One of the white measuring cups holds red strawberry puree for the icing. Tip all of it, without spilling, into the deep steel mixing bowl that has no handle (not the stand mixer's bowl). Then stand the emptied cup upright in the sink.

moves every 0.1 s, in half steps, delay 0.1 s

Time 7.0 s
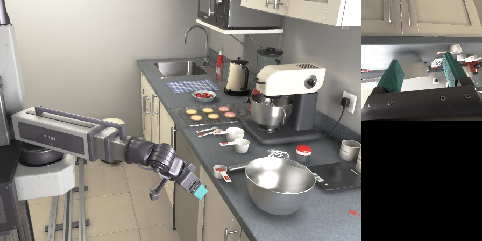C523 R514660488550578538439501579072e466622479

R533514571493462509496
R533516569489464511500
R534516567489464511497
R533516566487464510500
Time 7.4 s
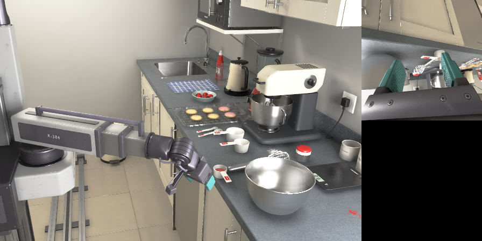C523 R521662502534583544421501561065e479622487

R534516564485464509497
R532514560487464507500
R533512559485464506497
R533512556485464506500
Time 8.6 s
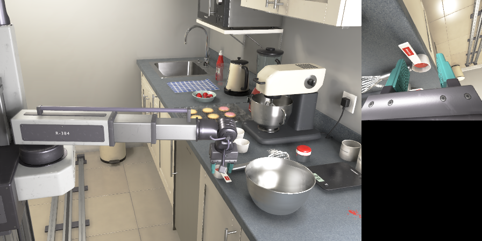C523 R540669533498597525400500491052e515622519

R519504518491476498500
R513502510494484498500
R508500506496490499500
R505500504
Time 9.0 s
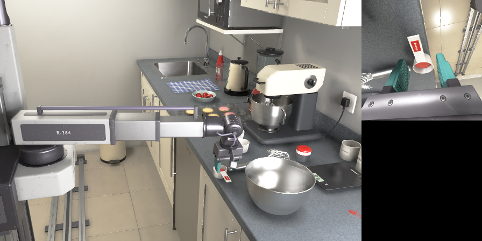C523 R544670536496598518403500476052e521622526

R502500501498498499500
hold
hold
hold
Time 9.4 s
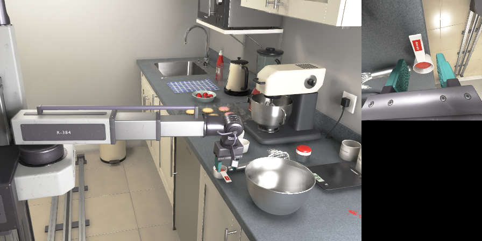C523 R544670537496599517403500475052e521622527

R501506498
R501518498e501518498
R500536500e500534500
R500548500e500546500
R500548500e500548500
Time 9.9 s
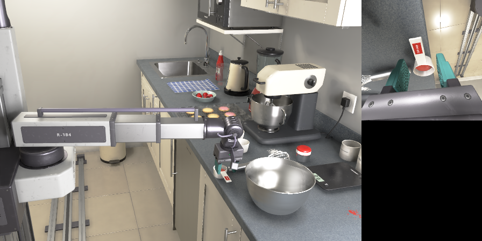C523 R544673536496598517403500475052e521625527

R500536500e500536500
hold
R500504500
hold
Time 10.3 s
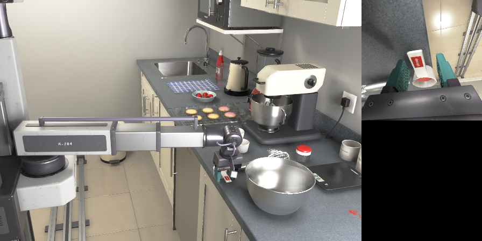C523 R544680536496598517403500475052e521632527

hold
R502500501500502500460
R503500502500502500460
R505500504500502500460
hold
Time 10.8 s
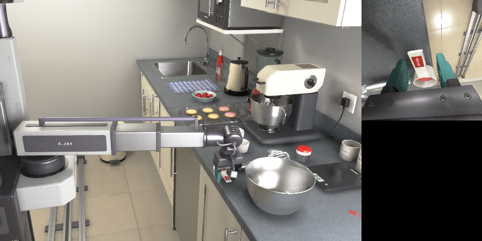C523 R545680537496598517403500476052e522632527

R502500501500500500460
R502500501500500500466
hold
hold
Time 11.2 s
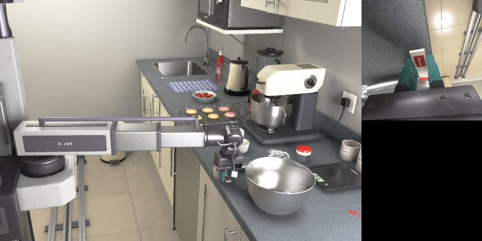C523 R545680537496598517403500476021e522632527

hold
hold
hold
hold
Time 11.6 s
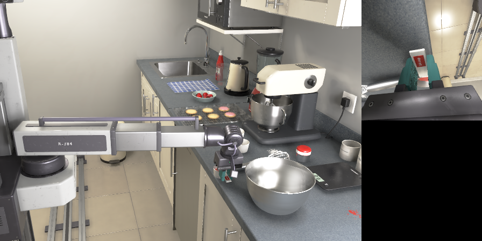C523 R545680537496598517403500476021e522632527

hold
R500498500
R500492500
R500480500e500480500
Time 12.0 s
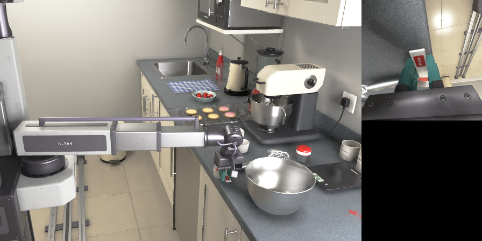C523 R545680537496599517403500476021e522632527

R500466500e500466500
R500452500e501456498
R500442500e500452497
R500436500e501450496
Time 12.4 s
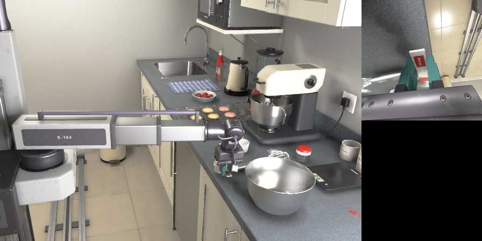C523 R545674537496599517403500476021e522626527

R500438500e501452498
R500438500e501452498
R500438500e500452500
R500438500e501452498
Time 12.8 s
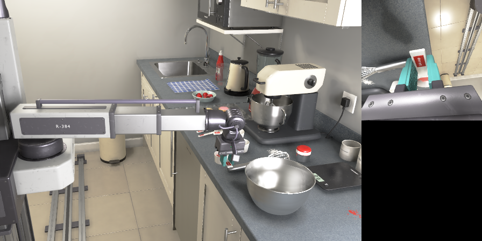C523 R545663537496598518403500476021e522616527

R500438500e501452498
R500438500e501450498
R500438500e501452498
R500440500e500452500
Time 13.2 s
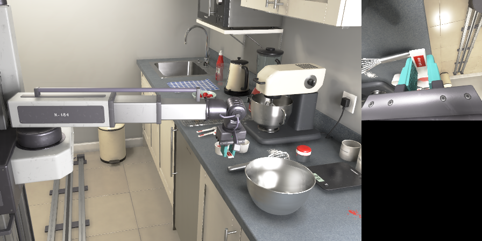C523 R545653537496598518403500476021e522606527

R500440500e500450500
R500446500e499452502
R500458500e499458502
R499476502e499476502
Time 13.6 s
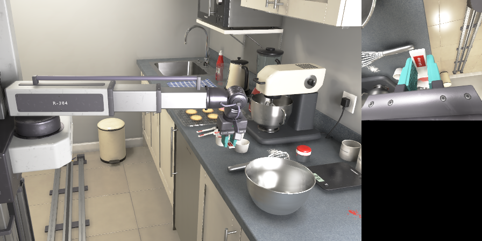C523 R545644537496598517403500476021e522596527

hold
R500500500
hold
hold
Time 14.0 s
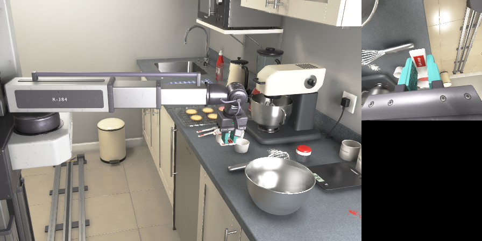C523 R545641537496599517403500476021e522593527

hold
hold
hold
hold
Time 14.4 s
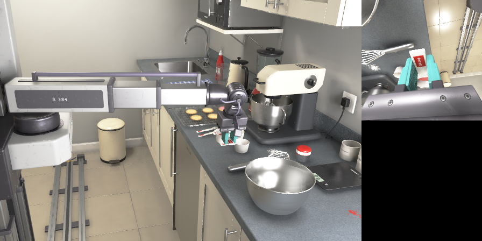C523 R545641537496599517403500476021e522593527

hold
R502500494
R507500488500502500500
R515500474500504500500
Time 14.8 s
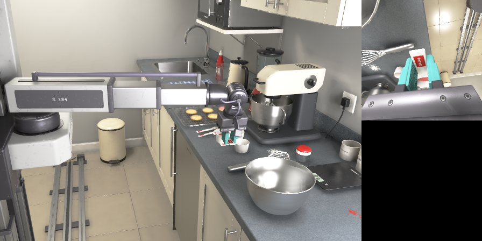C523 R545641537496599517403500476021e522593527

R522500462500508500500
R532500446500510500500
R540500435500512500500
R547500423500514500500
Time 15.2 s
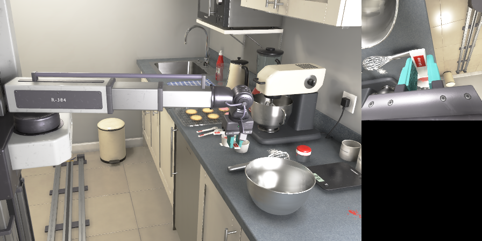C523 R550641528497598517402500481021e526593521

R551500415500516500500
R551500411500518500500
R551500411500518500500
R553500412500518500500
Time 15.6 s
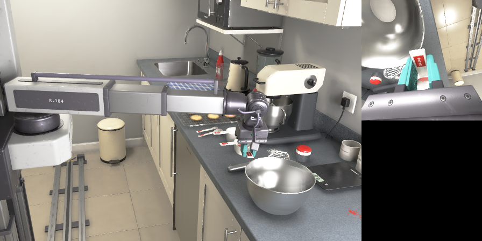C523 R559641514498598518400500491021e535593507

R552500414500516500500
R552500414500516500500
R551500415498516499500
R548500418498516499500
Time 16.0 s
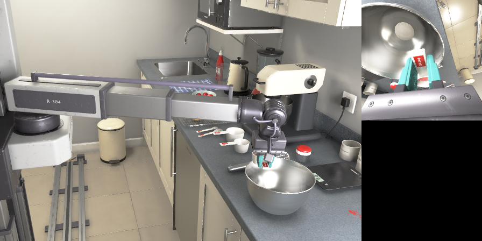C523 R570641494500598518400499504021e544593492

R545500426500514500500
R536500437500512500500
R531500450500510500500
R519500466
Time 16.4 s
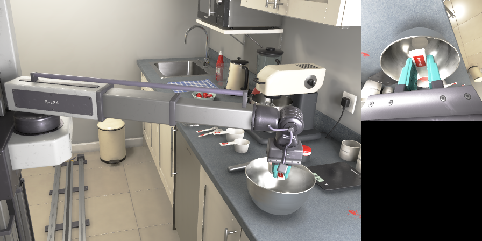C523 R579641480502598518401500513021e553593479

R513500480500504500500
hold
R502500497
hold
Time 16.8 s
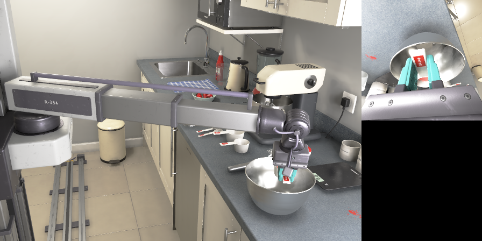C523 R581641477502598517401500516021e556593474

hold
hold
hold
hold
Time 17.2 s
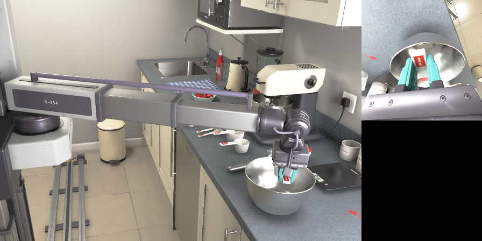C523 R581641477502598517401500516021e556593474

hold
R500500500496500499500
R501502498490500500500
R500504500480500502500
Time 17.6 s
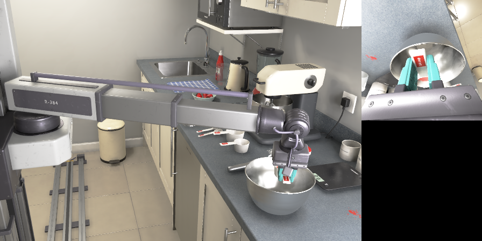C523 R581641476503599516401500516021e555593474

R502504501474500505500
R500504503466500504500
R499500504462500506500
R499494507459500507500
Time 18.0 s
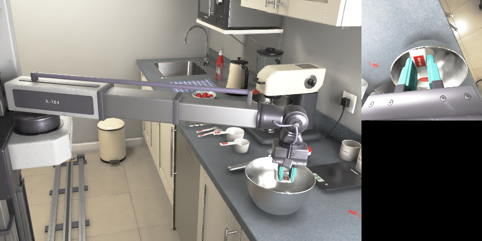C523 R581642477500600497401500516021e557593482

R501488508458500508500
R501484511459500507500
R500478513461500505500
R502476514464500505500
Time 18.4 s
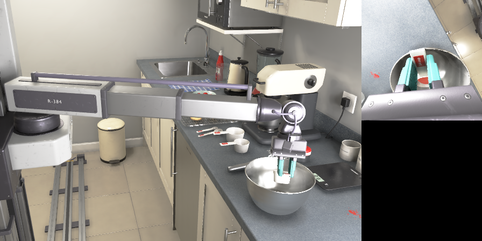C523 R581640478495595470401500516021e559593494

R502474514465500506500
R503474515465500506500
R504472518468500505500
R502470520468500505500
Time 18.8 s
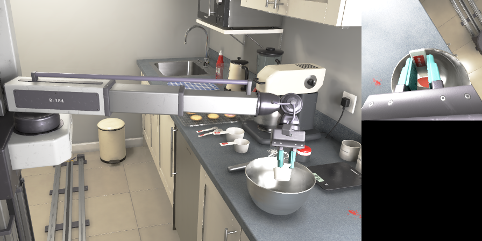C523 R582635481492586450401500516021e560593507

R501466521468500505500
R503464522468500505500
R504462524469500504500
R504460524469500504500
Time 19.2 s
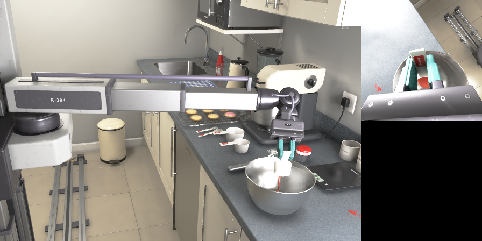C523 R582628486489571431401500516021e562593518

R504458524469500504500
R503456525468500505500
R503454525468500505500
R505452526468500505500
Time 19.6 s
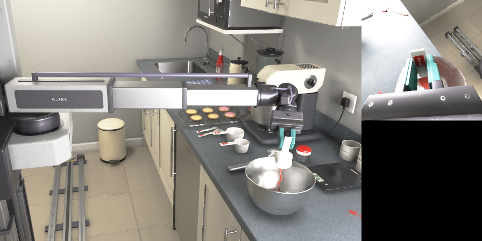C523 R583620490487555417401500515021e564593528

R505452526468502505500
R504450528468502505500
R504448528468500505500
R505444529465500506500
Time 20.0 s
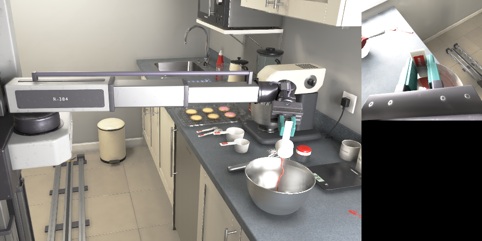C523 R584611496485535408401500516021e566593537

R507440531465500506500
R507434533462500506500
R506430535459500507500
R505426536457500507500
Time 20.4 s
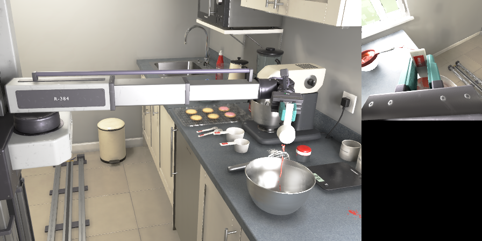C523 R585601501484515402401500516021e568593545

R505428532459500507500
R505438526465500506500
R504450521471500505500
R502464514479500504500
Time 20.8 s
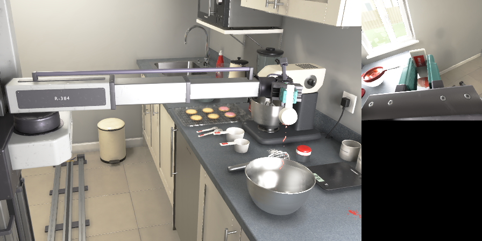C523 R586586508484486402401500516021e569593551

R501476508488500503500
R500488503493500502500
R500496500497500500500
hold
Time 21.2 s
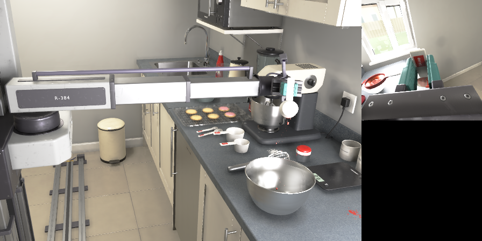C523 R586582510485478404401500516021e569593552

hold
hold
R500500500
hold
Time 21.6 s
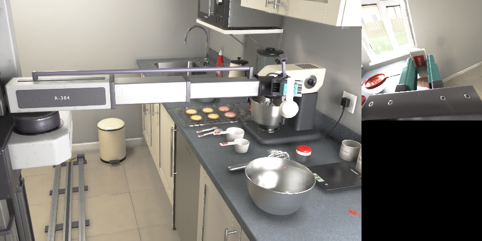C523 R586582510485478404401500516021e569593552

hold
hold
hold
hold
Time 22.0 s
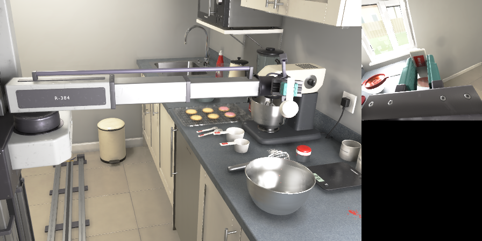C523 R586582510485478404401500516021e569593552

hold
hold
hold
hold
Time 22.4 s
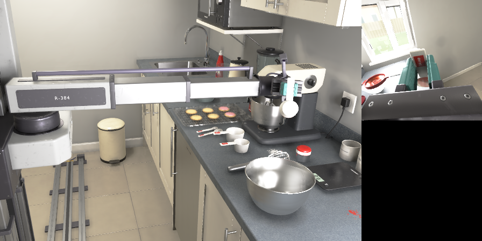C523 R586582510485478404401500516021e569593552

hold
hold
R500502500
R499508494503500500500
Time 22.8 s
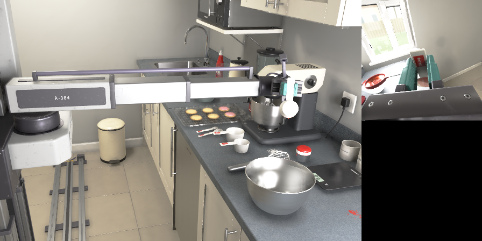C523 R586582510485478404401500516021e569593552

R499516489508500499500
R498530480518500496500
R497544475526500495500
R496558469535500494500
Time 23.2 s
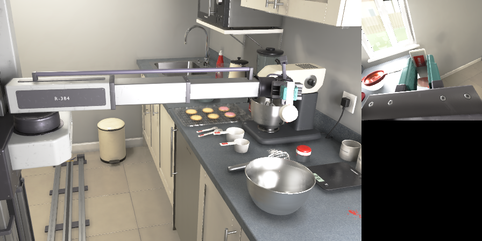C523 R586586507484485402401500516021e569593551

R494568465539500495500
R494572462542500495500
R494572462543500493500
R495572464543500493500
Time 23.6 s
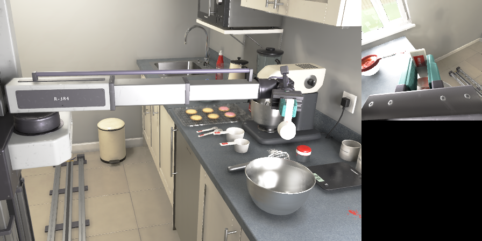C523 R585599500484511402401500516021e568593546

R494572465543500493500
R494570465543500493500
R494568465543500493500
R496564466543500493500
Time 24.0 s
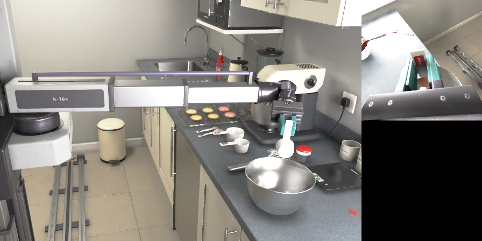C523 R584611494485536408401500516021e566593536

R495562468543500493500
R495560468542500492500
R495556468541500493500
R495554471541500493500
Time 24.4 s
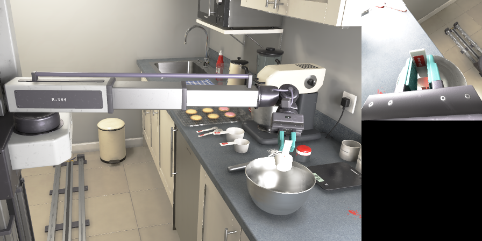C523 R583624487488564424401500516021e564593525

R495550474542500495500
R496546476543500493500
R497540478542500492500
R496536479542500492500
